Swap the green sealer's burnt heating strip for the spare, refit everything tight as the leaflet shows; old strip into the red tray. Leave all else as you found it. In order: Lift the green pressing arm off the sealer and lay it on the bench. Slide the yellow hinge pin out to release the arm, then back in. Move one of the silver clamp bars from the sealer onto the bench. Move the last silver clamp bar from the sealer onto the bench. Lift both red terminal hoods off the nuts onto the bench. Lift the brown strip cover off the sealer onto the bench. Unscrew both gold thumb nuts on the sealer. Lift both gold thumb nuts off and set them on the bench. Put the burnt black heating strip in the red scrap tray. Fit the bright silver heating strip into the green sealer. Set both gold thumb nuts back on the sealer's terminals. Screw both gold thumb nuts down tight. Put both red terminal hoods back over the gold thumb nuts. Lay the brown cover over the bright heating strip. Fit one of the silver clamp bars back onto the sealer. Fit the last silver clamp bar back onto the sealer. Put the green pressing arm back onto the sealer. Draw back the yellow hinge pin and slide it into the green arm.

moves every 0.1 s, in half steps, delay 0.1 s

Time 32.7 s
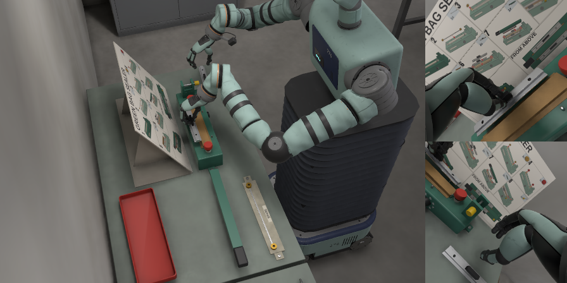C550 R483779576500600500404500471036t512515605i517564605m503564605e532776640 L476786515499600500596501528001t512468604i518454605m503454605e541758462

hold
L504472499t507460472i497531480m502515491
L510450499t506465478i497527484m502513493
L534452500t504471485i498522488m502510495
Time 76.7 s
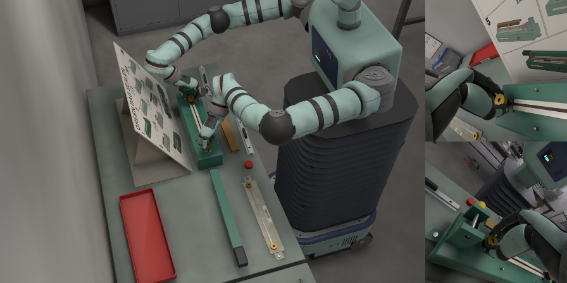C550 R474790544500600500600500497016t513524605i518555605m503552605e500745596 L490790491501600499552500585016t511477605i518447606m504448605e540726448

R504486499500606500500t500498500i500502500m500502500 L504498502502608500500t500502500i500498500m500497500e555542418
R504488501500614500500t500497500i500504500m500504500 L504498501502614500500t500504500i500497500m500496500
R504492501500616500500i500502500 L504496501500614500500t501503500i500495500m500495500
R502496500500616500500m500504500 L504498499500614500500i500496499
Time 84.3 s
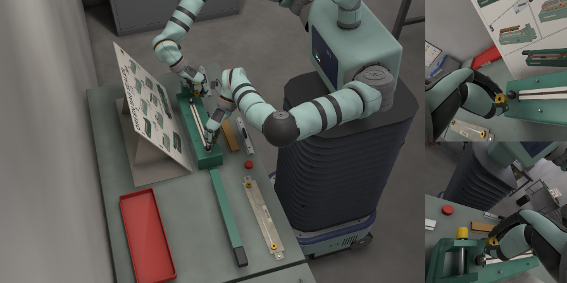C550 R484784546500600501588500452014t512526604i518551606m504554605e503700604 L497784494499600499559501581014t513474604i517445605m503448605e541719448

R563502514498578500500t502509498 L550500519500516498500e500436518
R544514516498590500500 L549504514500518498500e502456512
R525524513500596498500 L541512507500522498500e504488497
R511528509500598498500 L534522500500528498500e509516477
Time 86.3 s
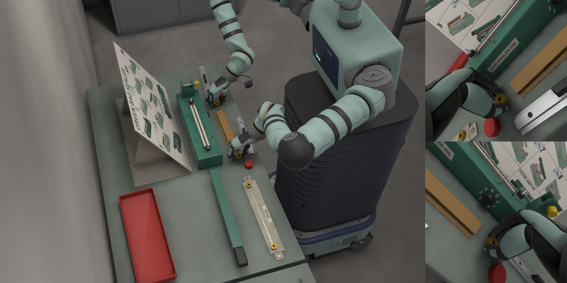C550 R497808555501600501404501472014t513526604i518551606m503553606e501716616 L516808494500600499596500528015t512474605i518446605m503447606e549730436

R500496500
hold
hold
R502496498
hold
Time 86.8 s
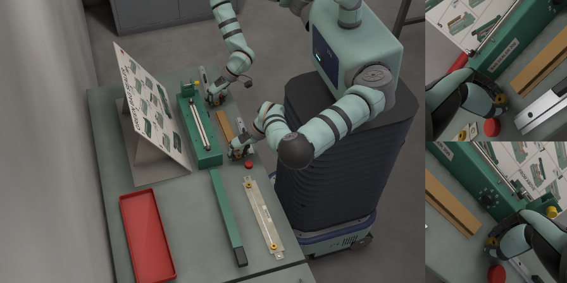C550 R497808555501600501404501472014t513526604i518551606m503553606e501716616 L515808494500600499596500529015t512474605i518446605m503447606e549730436

hold
Rt501505499i500497499m500499499 Lt501497499i500502499
Rt499500500i500499500m500499500 Lt501500500i500501500m500501500
Rt500499500i500501500m500501500 Lt500501500i500499500m500499500
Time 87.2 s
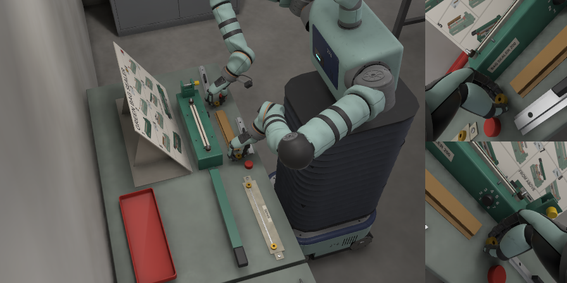C550 R497808555501600501404501472014t513526605i518552606m503554606e501716616 L515808494500600499596500529015t512474605i518445605m503447606e549730436

R502494500t500498500i500502500m500502500 L502494500t500502500i500498500m500498500
R502472500t500498500i500502500m500503500 L502474500t500502500i500497500m500497500
R500446500t500498500i500503500m500503500 L500450500t500503500i500497500m500496500
R494422497500498500500t500497500i500506500m500503500 L492428501500504500500t500504500m500496500
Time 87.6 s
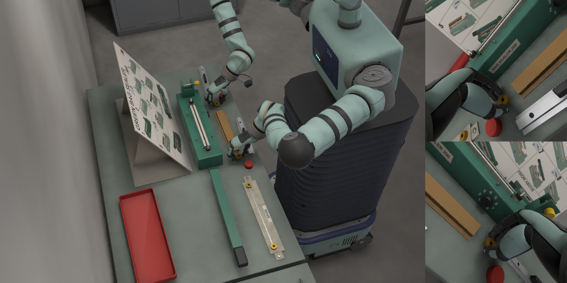C550 R497806555501600501404501472018t513523605i518553606m503555606e502714616 L515806494500600499596500529019t512476605i518443605m503446606e549728435

R485406492500496500500 L480418497500506500500t500503500i500499500
R464410481500492500500i499503500e526428514 L454426494500510500500
R442424468500486500500 L429442491500514500500i500501500
R425446460500484500500 L419456489500516500500t501500500e504476501
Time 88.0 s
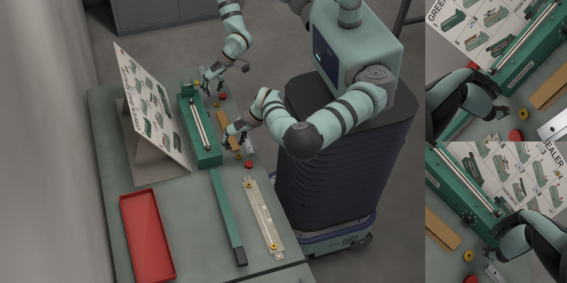C550 R491786552501600500406501467025t513521605i518559606m503558606e508698621 L508789493500600499597500523025t512480605i518441605m503442606e552716433

R421470459500482500500 L421466490500516502500
R439514470500486500500 L439496492500512502500
R464552483500492502500 L460530495500508500500
R485558494500496502500 L480540497
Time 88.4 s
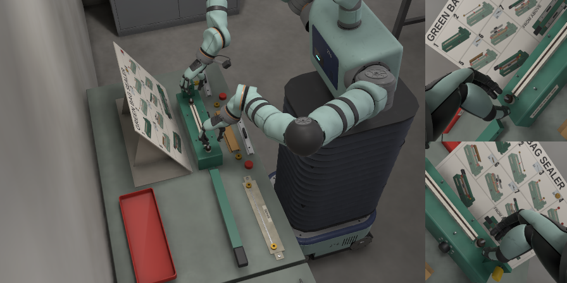C550 R476784544501600501410502457025t513521605i517559606m503558606e505700616 L492786491500600499599500513025t513480605i518442605m503442606e551717434

R498546500 L496536499500502502500
R504524501 L504520501
hold
hold
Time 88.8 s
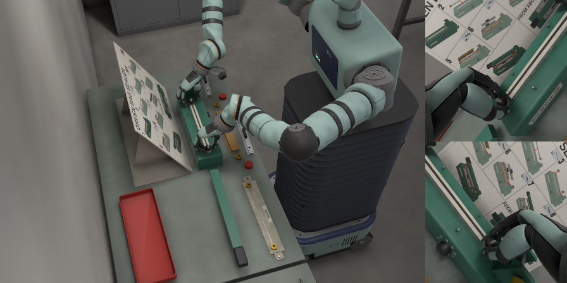C550 R475793544501600501410501456025t513521605i517559606m503558606e503705615 L490793491500600499599500511025t513480605i518442605m503442606e550721434

hold
Rt500504500i500495500m500496500 Lt500496500i500503500m501504500
Rt500506500i500492500m500494500 Lt500494500i500505500m501506500
Ri500492500m500494500 Lt500494500i500505500m500506500
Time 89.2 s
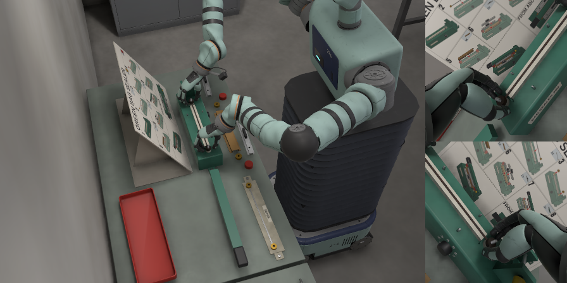C550 R475793544501600501410501456022t513522605i517556606m503557606e503705615 L490793491500600499599500511022t513478605i518444605m503444606e550721434

Rt500505500i500492499m500494499 Lt500494500i500506500m500506500
Rt500503500m500494499 Lt500494500i500506500m500506500
Rt500500499i500498499m500494500 Lt500499500i500501500m500506500
Rt500503499i500497499m500499500 Lt500496499i499503499m500502499
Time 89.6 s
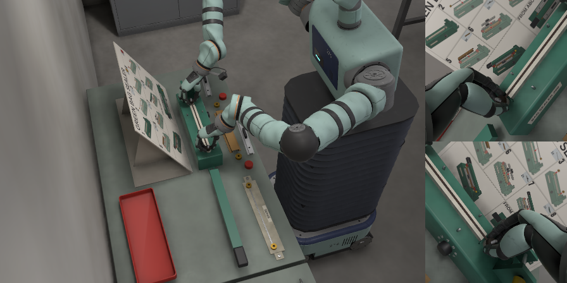C550 R475793544501600501410501456012t513525605i518550606m503550605e503705615 L490793491500600499599500511012t513474605i518448606m503450606e550721434

Rt500508498i500494498m500500499 Lt501491497i499505498
Rt501511497i500493498m500500498 Lt501489497i499506498m500501498
Rt500509498i500494499 Lt501492498i500505499
Rm500498499
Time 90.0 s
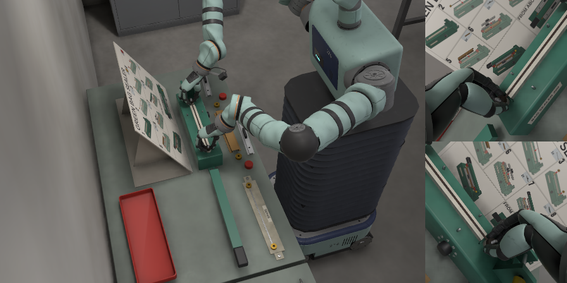C550 R475793544501600501410501456011t513526604i518550606m503550605e503705615 L490793491500600499599500511011t513473605i518448606m503450606e550721434

R502494502i499494498 L502494498
R502484502t501506499 L502484500i500506498
R502472502 L502472500t500493498
R502464502t501508498m501497499e508476499 L502462500
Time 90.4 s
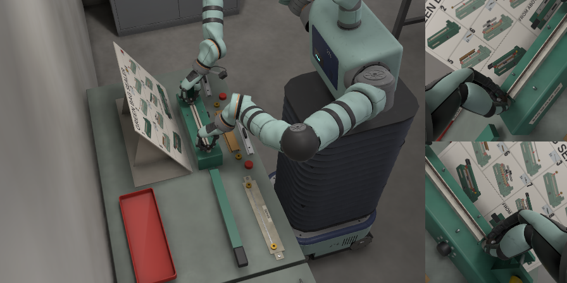C550 R475790544501600500410501456011t513526605i518549606m503550605e504703616 L490790491500600499599500511011t513473605i518448606m503450605e551719434

R504460501t501509497i499494498e510470501 L504460499t500492498i499506498
R515466494t501510497e507478495 L515466494
R524474489t500508498e503488492 L524474489
R515484492t500507498e501494492 L517484490t500492497
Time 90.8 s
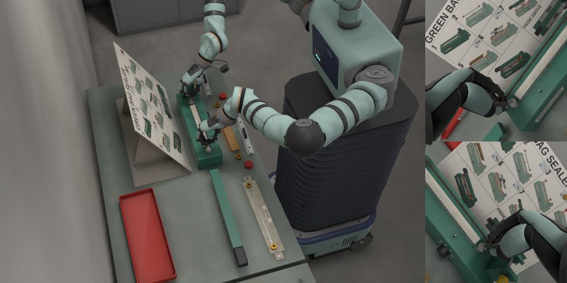C550 R477783543501600500410501456010t514527604i518549606m504550605e506698615 L493783490499600499599501511011t513473605i518448606m503450605e553714432

R506494497t499506499i500495499e499500496
R502496500t499507498i500494498e499502496 Lt500491497i499508497m500502499
Rt499508498e500498500
Rt499506498i499495498
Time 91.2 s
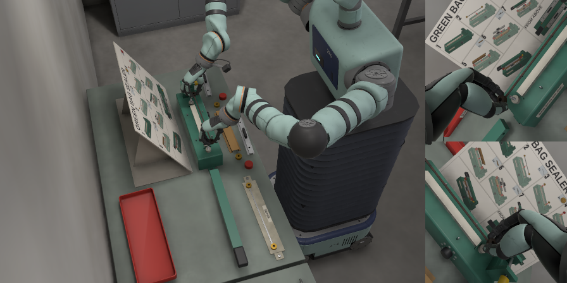C550 R478783542501600501410501456010t514527605i518548606m504550605e506698615 L494783489500600499599500511010t513472604i518448606m503451605e554714432

Li500507498
hold
Rt499507498 B500506500
Rt499508498m500496499 B501516500
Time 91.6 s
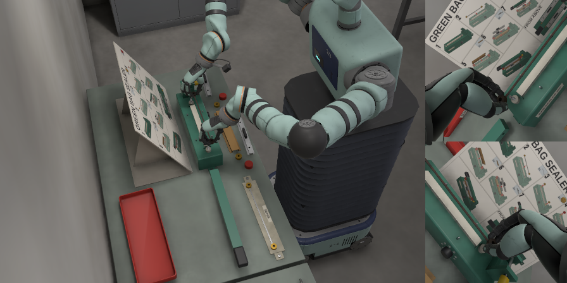C550 R478783542501600500410501456010t514527604i518548606m504550605e506698614 L494783489500600498599500511010t513472604i518448606m503451605e554714431

Rt499507498 B501527500
Rt499506499i500496499m500497499 B501538500
B502547500
Rt499507498 B502554500
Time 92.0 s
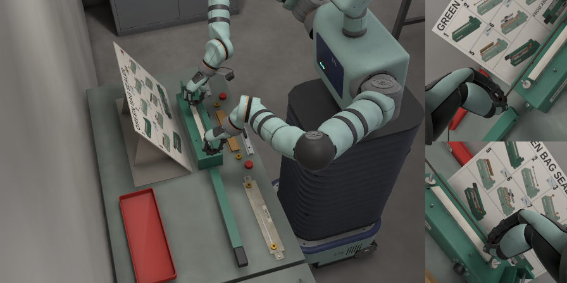C550 R482783526501600500410501456010t514526605i518549606m503550606e510698598 L498783473500600499599500511010t513472604i518448606m503451605e558714415

B502559500
B502563500
B502565501
B502565501
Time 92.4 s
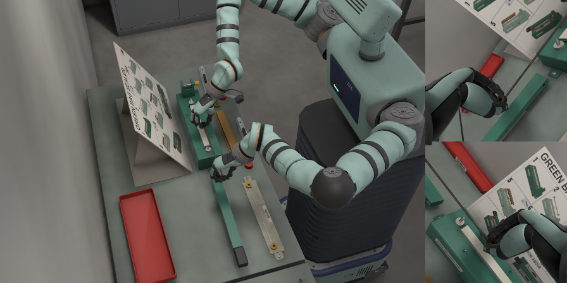C550 R488783503501600500410501456010t514527604i518549606m503551606e515698579 L504783450500600499599500511010t513472604i518448606m503451605e563714396

B502562500
B502557500
B502551500
B502543500
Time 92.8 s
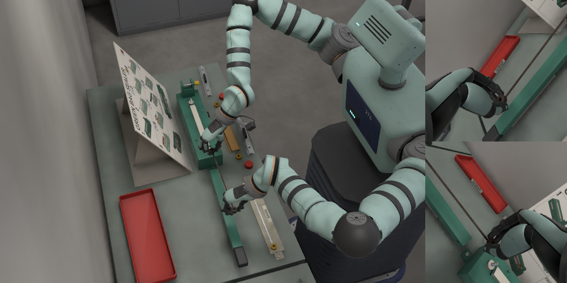C550 R496782474501600501410501456010t514527604i518549606m503551606e523698547 L511783421500600499599501511010t513472604i518448606m503451605e572714364

Rt498506499m500496498 B501533500
B501522500
B501511500
hold
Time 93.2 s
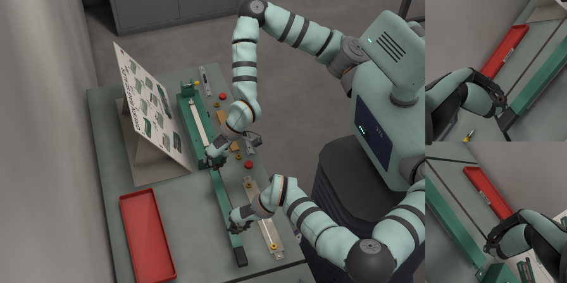C550 R498782463501600501410501456010t513526605i518548606m503550605e526698537 L514783410500600499599501511010t513472604i518448606m503451605e574714354

hold
hold
Li499508497m500501500
hold
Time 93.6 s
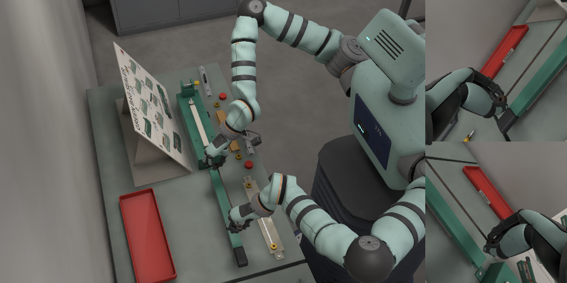C550 R498783465501600500410501456010t513527605i518548606m503550605e526698537 L513783412500600499599500511010t513472604i518448606m503451605e574714354

hold
hold
Ri499495498
Rt499508497
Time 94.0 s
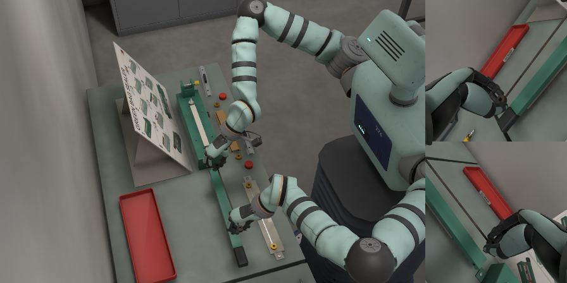C550 R498783464501600501410501456010t513526605i518548606m503550605e526698537 L514783411500600499599500511010t513472604i518448605m503450605e574714354

Rt499509497i499494498
R490500497i499495498 L490500497500500502500
R469506490499500504500m501496498 L471506490
R446514483497498506500 L446514483499500504500
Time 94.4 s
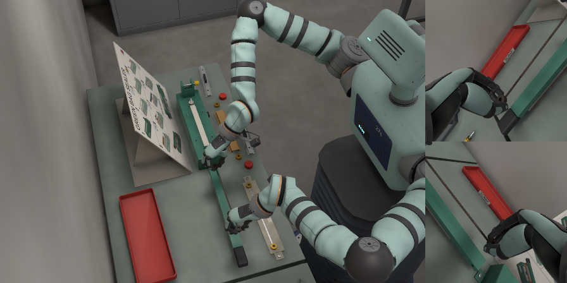C550 R496783464500600501410501456009t513527605i518548605m503550605e526698537 L512783411499600498599501511010t513472604i518448605m503450605e574714354

R426520478497498506500 L426520476497498508500
R415524475497500508500 L417524473497498508500
R411524474497500510500e482538455 L413524473497498508500
R411522474497498510500e482542449 L411522472497500510500
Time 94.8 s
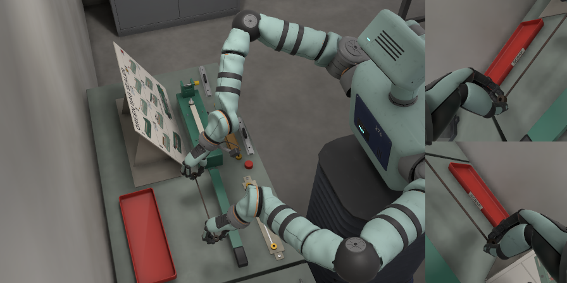C550 R476789458495600499411495455010t513527605i518548605m504550605e521706528 L492789405495600497599506512010t513472604i518448605m503450605e568722359

R409522472497498510500e485546446 L413522473499500510500
R409524472497500510500 L413522473498498512500
R411524474497500510500 L411526472497498510500
R413522475497498510500 L413522475497500510500e465540566
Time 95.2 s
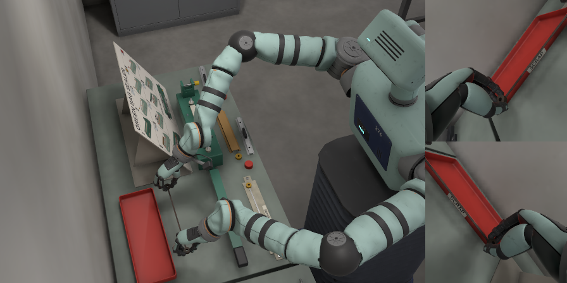C550 R455795451490599497412489454010t513527605i518548605m504550605e519716516 L472795399489599495599512513010t513472604i518448605m503450605e562730368

R417522475497498510500 L420520476497500510500e466542574
R434526479 L436526480497498510500e472548575
R457534486497500506500 L457536486e481554572
R479538493 L479538493e488550561
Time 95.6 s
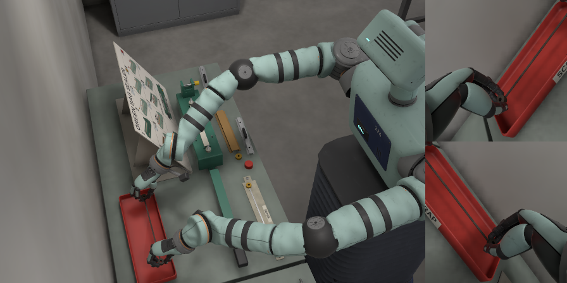C550 R441801447486599496412486454010t513527605i518548605m504550605e519728506 L458801395485599494598516513010t513472604i518448605m503450605e557736379

R496536499499500504500 L496534498e496540544
R506524503t499507498i500496499 L504522501e502528531
R508508503t498506498i500497499 L508508501e500514516
L508498501500500502500e501506508
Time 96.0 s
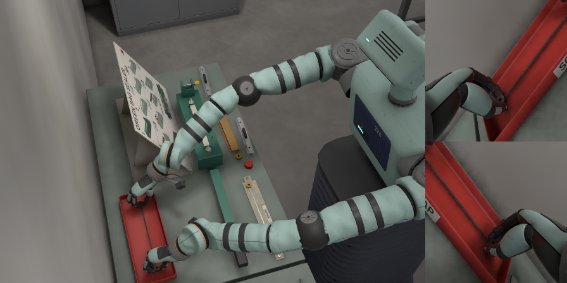C550 R439808447485599495413484454010t513527605i518548605m504550605e521739501 L456808394484598493598517513010t513472604i518448605m503450605e556744388

hold
Lt501492498
Rt499503499i500498499m500498499 Lt500496499i499504499
Rt500500501i500501500m500501500 Lt500501500i500499500m500499500
Rt500499500
Rt500498500i500502500m500502500 Lt500502500i500498500m500498500
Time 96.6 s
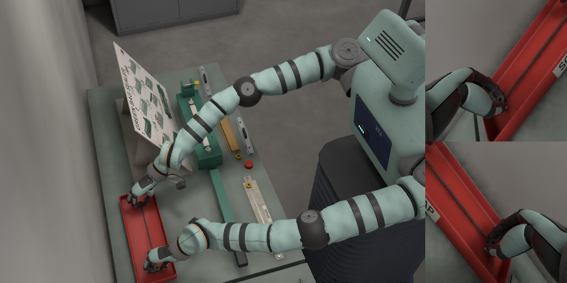C550 R439808447484599495413484454011t513526605i518549605m504551605e521740500 L456808394483598493598517513011t512473604i518448606m503450605e556744388

R506484501t500497500i500502500m500502500 L506486501t500503500i500498500m500498500
R506462501t500495500i500503500m500503500 L506468501t500504500i500497500m500496500
R516442502t500494500i500508500m500505500 L514450502t500505500i500496500m500493500
R533434506t500496500i500507500 L529442506
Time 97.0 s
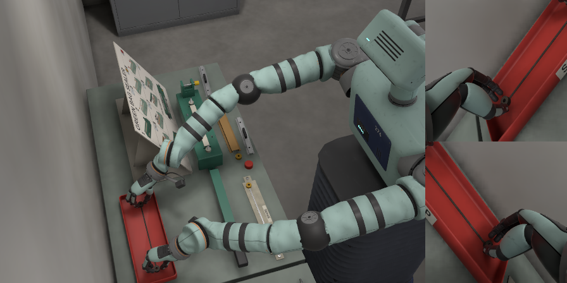C550 R439803446484599495413484454018t513523605i518552606m504555605e520733503 L456804394483598493598517513018t512476604i518444606m503447605e556740383

R555448513500500498500 L551450511500500498500
R578472518501500494500 L569464513503502494500
R592488520503502492500t499500500e500442544 L583480517503502494500e528464439
R598494521e503456543 L590490520503500494500
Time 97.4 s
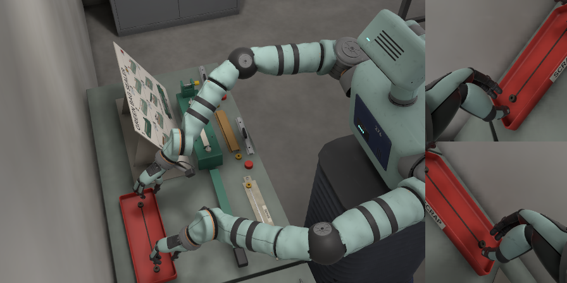C550 R451794449486599495412486454025t513520605i518559606m504558605e519716514 L467795396485599494598516513025t512479604i518442606m503442605e562730368

R600498523501500494500 L596496520503500492500
R600496521501500492500 L598496521503502490500
R602498521503500492500 L600498521503502490500
R600498521503500492500e506482529 L600498521503502492500
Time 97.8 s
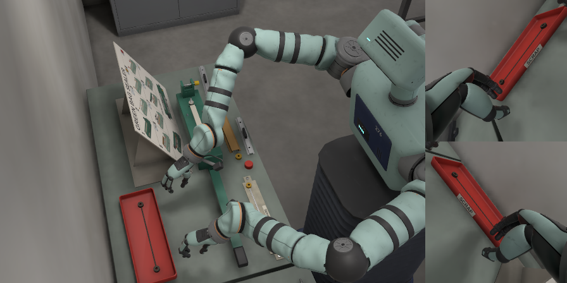C550 R473794454490599496412489455026t512520605i518559606m504558605e520710525 L488794401489599496599512512025t512479604i518442606m503441605e569726357

R598496521503502492500e507482525 L598498521503500492500
R600496521503502492500e506488517 L598498521503500492500
R600498521503500492500e506486519 L598498521501502492500
R600498523503500494500e504490515 L600498521501502490500
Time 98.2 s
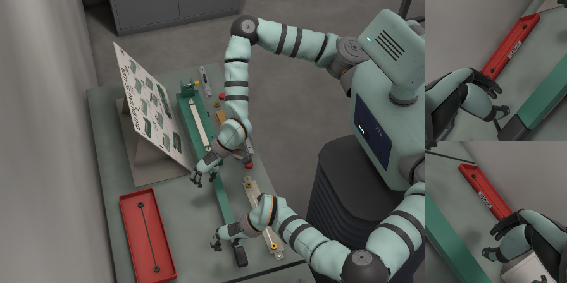C550 R492794458494600498411493455025t512520605i518559606m504558605e521707530 L507794405492600498599508512025t512479604i518442606m503441605e575724352

R598498521503500494500e503492508 L596500522503500490500
R594498520503500492500e502496500 L592502520503500492500
R585504517 L582506519501502494500
R569520515503502494500 L569518515501502494500
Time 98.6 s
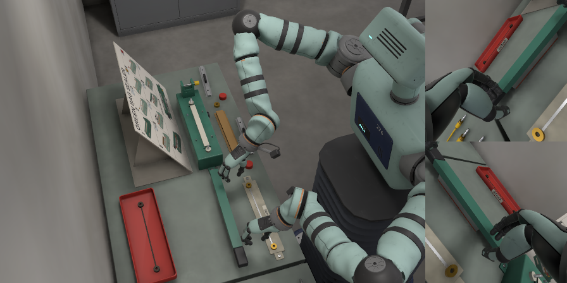C550 R515794463498600499411498455025t512520605i518559606m504558605e522706532 L530794410497600499599503511025t512479604i518442606m503441605e580723347

R541528509 L543524510501500494500e498516498
R520534505 L522534505e492520503
R506526501 L508528503
R502508500
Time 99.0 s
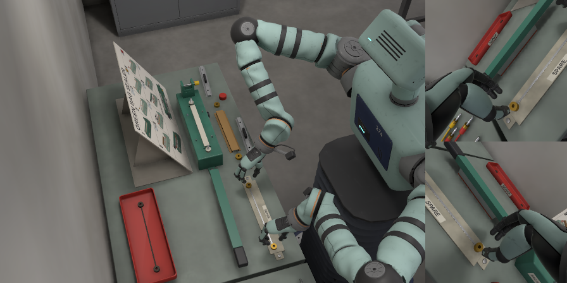C550 R523800465500600500410500456025t512520605i518559606m504558605e520712530 L538800411500600500599500511025t512479604i518442606m503441605e579727347

hold
hold
R502500500 L502500500
R502514500500498500500 L502514500
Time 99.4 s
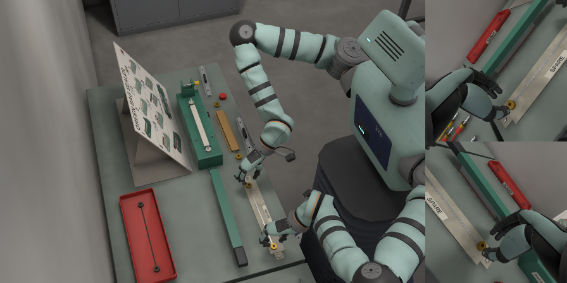C550 R523801465500600500410500456025t512520605i518559606m504558605e520712530 L538801411500600500599500511025t512479604i518442606m503441605e579727347

R502528500e495522491 L504528502
R502532500e495526489 L504530502
R502528502e497526492 L502526500
R502514502 L502514500
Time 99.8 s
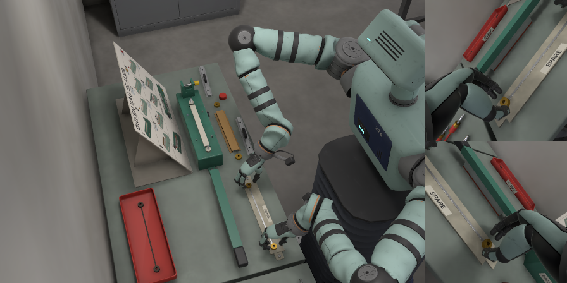C550 R523807464500600500411500455025t512520605i518559606m504558605e519718528 L538807411500600500599500511025t512479604i518442606m503441605e579732348

R502502500
hold
Rt501500500
Rt501503500i500496500m500497500 Lt501498501i500504500m501503500
Rt501505500i500494500m500495500 Lt501495500i500506500m501505500
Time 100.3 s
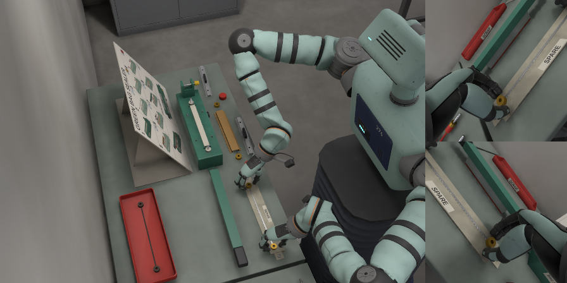C550 R523808465500600500411500455025t512520604i518558606m504558605e519718528 L539808411500600500599500511024t512479604i518442606m503442605e579733348

Ri500499500m500499500 Li500502500m500505500
Rt500505500 Lt500493499m500500499
Rt500505500 Lt500495500
Rt500505500 Lm500500499
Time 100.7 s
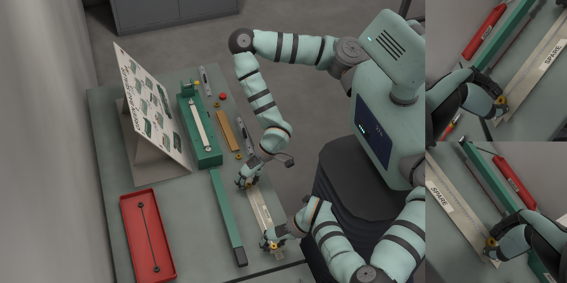C550 R523808464500600500411500455021t512524605i518558606m504558606e519718528 L538808411500600500599500511019t513474604i518442606m503442605e579733348

Rt500506500 Lt500496500
Rt500506499 Lt500495500
Rt500507499 Lt500494499
Lt500494499
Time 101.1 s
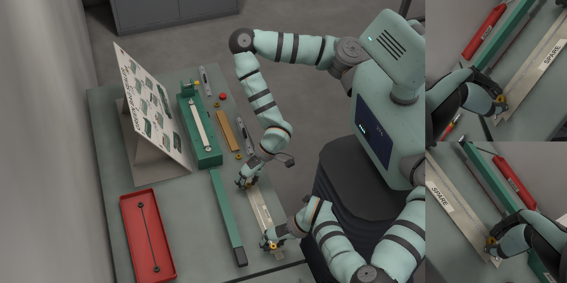C550 R523808464500600500411500455016t512529605i518558606m504558606e519718528 L539808411500600500599500511016t513471605i518442606m503443605e579733348

Lt500494499m500499500
Lt500495500
R500498502t501503499i499496499m500498499 L500498500t500499499i499505499m500501500
R500484502t501507498i499494499m500496499 L500484500t501495498i499508498m500503500
R498464500 L498464502t501493497i499509498m500503499
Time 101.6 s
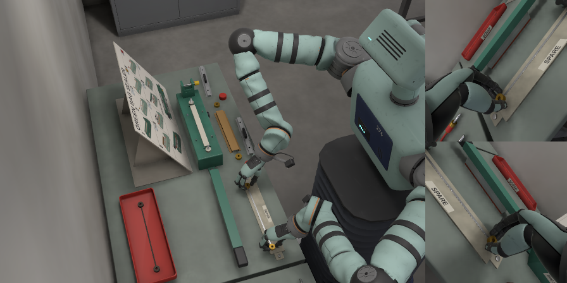C550 R523808465500600500411500455013t513531604i518557605m504557605e519717529 L538808411501600500599499511013t512468605i518443606m503443605e579732348

R492440501t500504498i500496499m500498499 L492440503i500507498
R481426504 L482426502
R461426503e519434527 L461426503
R441434504m500499500e523442527 L441434504e488452513
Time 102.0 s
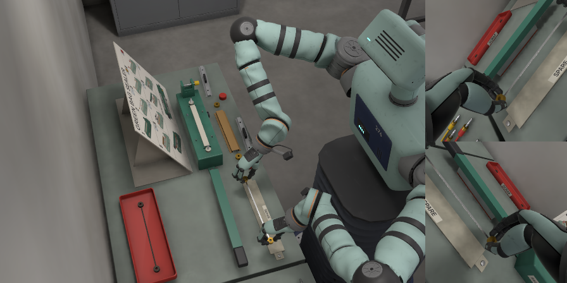C550 R519795465500600500411500455012t513531604i518555605m503556605e522705534 L535795411500600500599500511011t513468604i518444605m503444605e579722348

R429446505 L429446505e484462518
R429456505 L429456505e481474522
R445472503 L445472503e484488516
R464478501 L464478501t501494498i499505499e488494513
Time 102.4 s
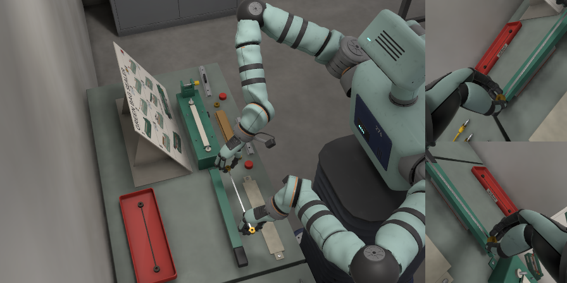C550 R506785466501600500411500455012t512531604i518555605m503556605e526699538 L521785412501600500599499511011t513468604i518444605m503444605e576716351

R484488502 L484488502502498502500t500495498m500501500e493498507
R498494502
hold
hold
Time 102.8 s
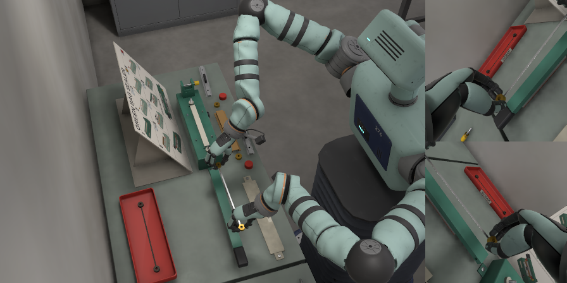C550 R500783466500600500411500455012t512531604i518555605m503557605e527697539 L516783413500600501599500512012t512468604i518444606m503444605e574715353

hold
hold
R504498501 L502498498
R504500501
hold
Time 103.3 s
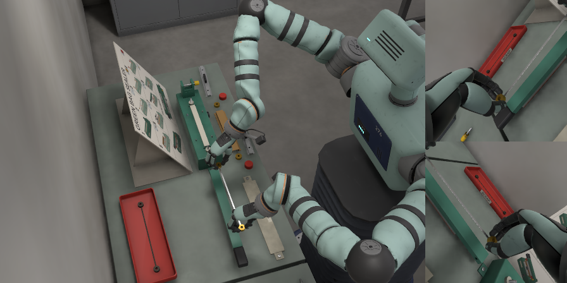C550 R501783466500600500411500455012t512531604i518555605m503557605e527697539 L516783412500600501599500512012t512468604i518444606m503444605e575715353

hold
hold
Lt501494499i500506499 B500497500
B499490500
Lt501493498 B499479500
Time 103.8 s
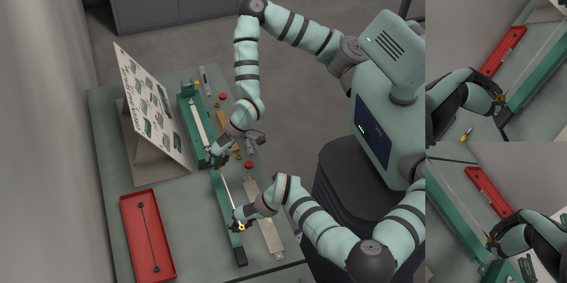C550 R500783466500600500411500455012t512531604i518555605m503557605e526697539 L516783413500600501599500512012t512468604i518444606m503444605e574715353

B498467499
B497457499
Li499507498 B497449499
B497442499
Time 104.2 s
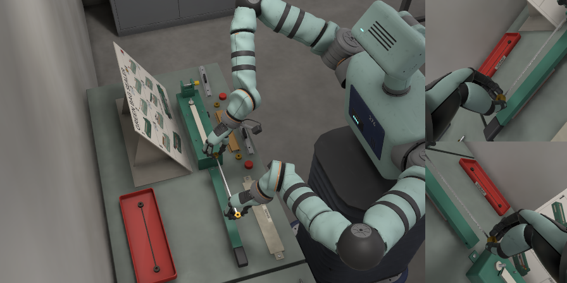C550 R497783482500600500410500455012t512531604i518555605m503557605e522698559 L512783429500600501599500511011t512468604i518444606m503444605e569715373

B496438499
B496436499
B496436499
Rt499504499m500498499 B496437499
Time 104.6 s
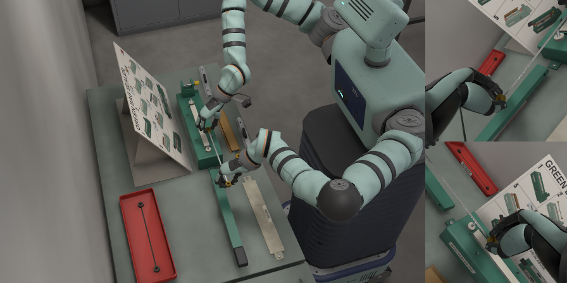C550 R491783506500600500410500456012t512531604i518555605m503557605e518697579 L507783453500600501599500511012t512468604i518444606m503444605e565715393

B496441499
B497447499
B498454499
B498463500
